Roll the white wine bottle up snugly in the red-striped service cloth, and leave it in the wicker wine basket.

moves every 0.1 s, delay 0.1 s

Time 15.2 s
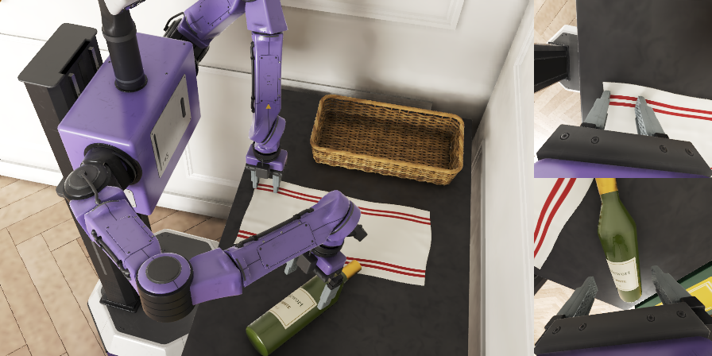C551 R520776403480597483564500423094e458718372 L498803492500600500597500474045e492674532

R499510499
R497521497
R494534495e496521494
R492542494
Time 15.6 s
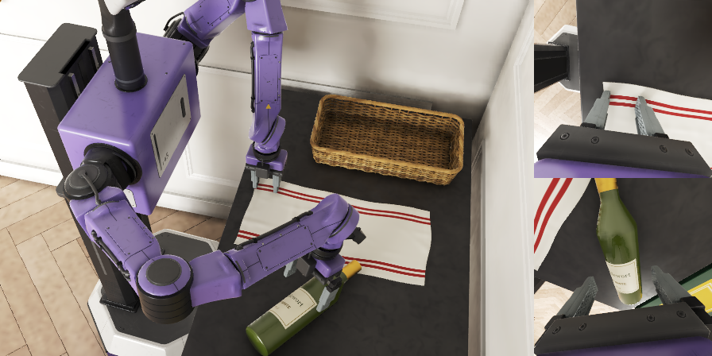C551 R519781403480597483564500423094e457721371 L498803492500600500597500474045e492674532

R491544493
R492541493
R494531495
R496521497
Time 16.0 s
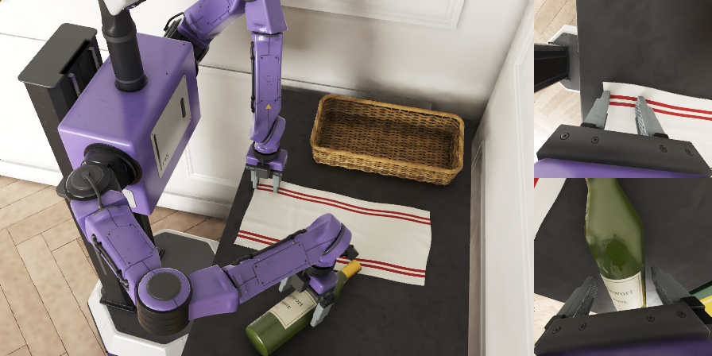C551 R517793401480597483564500423094e456726369 L498803492500600500597500474045e492674532

hold
R499505499500500500460
R499502499500500500460
R499501500500500500460
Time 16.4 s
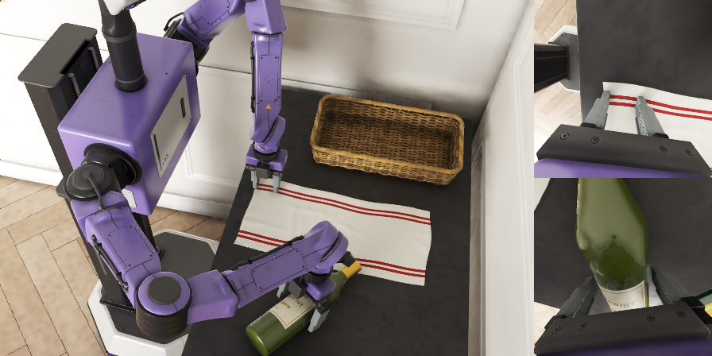C551 R516797400480597483564500423080e455729369 L498803492500600500597500474045e492674532

R499501501500500500460
R499501501500500500490
R499501501501500500490
R499501501501500500490
hold
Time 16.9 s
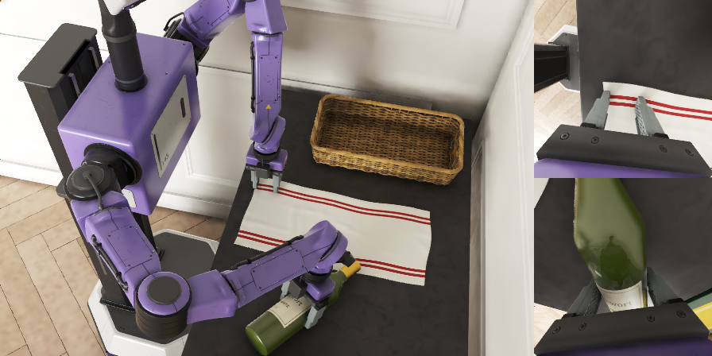C551 R516797400481597483564499423073e455728369 L498803492500600500597500474045e492674532

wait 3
R499496501501501500500
R500491502501504500500
R500486505501508500500
R502480507501513500500
R503477511500519500500
R504473515500523500500e509486507
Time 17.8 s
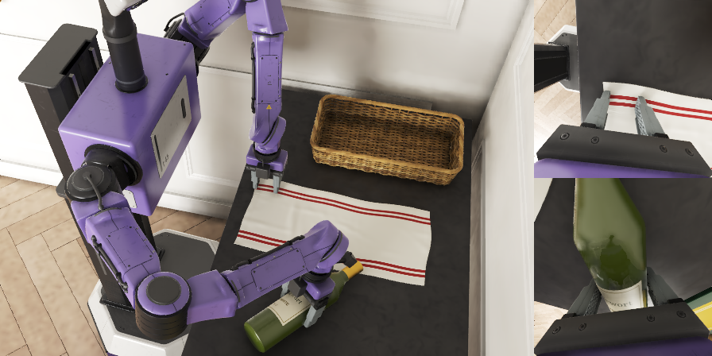C551 R516795401480597485558500419073e455727369 L498803492500600500597500474045e492674532

R505474519499528500500
R507475522499532500500
R508479526500537500500
R510481530500541500500
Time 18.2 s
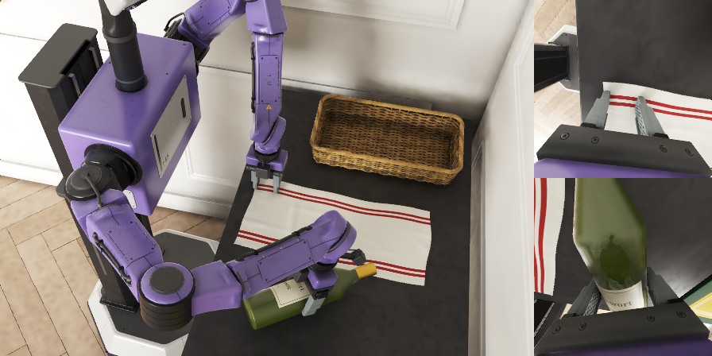C551 R518787407476597493529500404073e459721372 L498803492500600500597500474045e492674532

R511483534500544500500e512487512
R512484538500547500500
R513486540500549500500
R514487542500550500500
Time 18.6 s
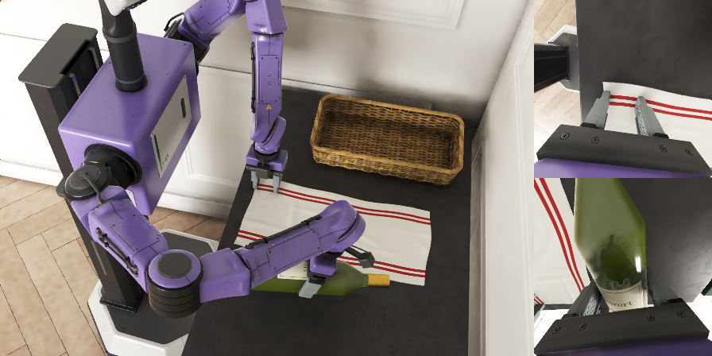C551 R521784415475597503488500401073e461718374 L498803492500600500597500474045e492674532

R515490543500551501500
R516492543500551501500e510489513
R516495543500550501500
R516497542500549500500
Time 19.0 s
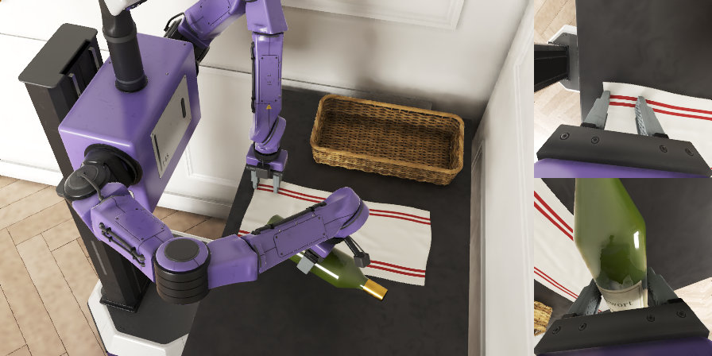C551 R525782428480597516437500422073e465714378 L498803492500600500597500474045e492674532

R515499541501547500500
R515501539501546500500
R514503536501543500500e509490514
R513505532500539500500e509492514
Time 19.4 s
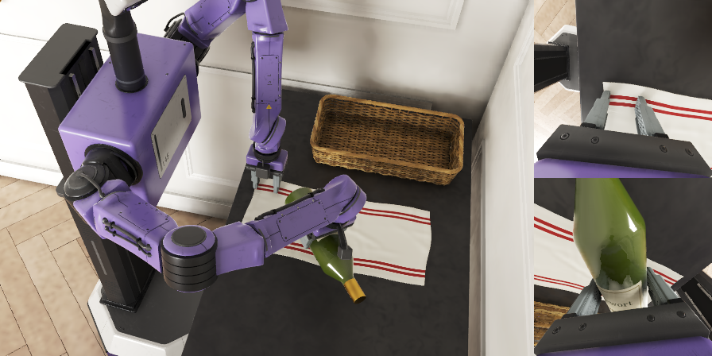C551 R530782441491597524407500464073e467711382 L498803492500600500597500474045e492674532

R511506529500535500500e509493514
R509508525501531500500e509494514
R507509522501526499500
R506510518501521499500
